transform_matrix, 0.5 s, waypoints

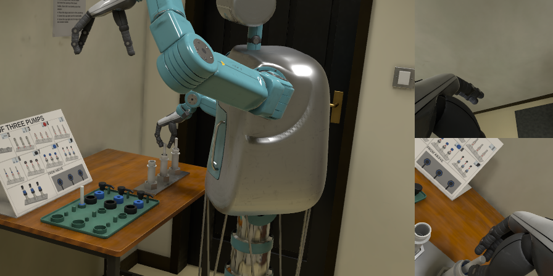R 241 -580 159, 2 1 -100, 87 -49 1, 17, tips 15 31 124, 21 63 126, 4 63 125. L 433 224 605, 0 0 -100, -100 0 0, 96, tips 15 12 123, 21 -106 124, 4 -106 125. Base. Camera 357 1535 761, -13 -96 -26, -99 11 7
right matrix: 0.490 0.872 0.024 0.241 0.872 -0.490 0.012 -0.580 0.022 0.015 -1.000 0.159; gripper: 0.017; thumb: 0.015 0.031 0.124; index: 0.021 0.063 0.126; middle: 0.004 0.063 0.125
left matrix: 0.000 -1.000 -0.002 0.433 -1.000 0.000 -0.001 0.224 0.001 0.002 -1.000 0.605; gripper: 0.096; thumb: 0.015 0.012 0.123; index: 0.021 -0.106 0.124; middle: 0.004 -0.106 0.125
base: 0.000 0.000 0.000

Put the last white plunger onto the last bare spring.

right matrix: 0.490 0.872 0.013 0.376 0.872 -0.490 0.009 -0.450 0.014 0.007 -1.000 0.142; gripper: 0.019; thumb: 0.015 0.030 0.124; index: 0.021 0.064 0.126; middle: 0.004 0.064 0.125
left matrix: 0.000 -1.000 -0.003 0.433 -1.000 0.000 -0.001 0.224 0.001 0.003 -1.000 0.605
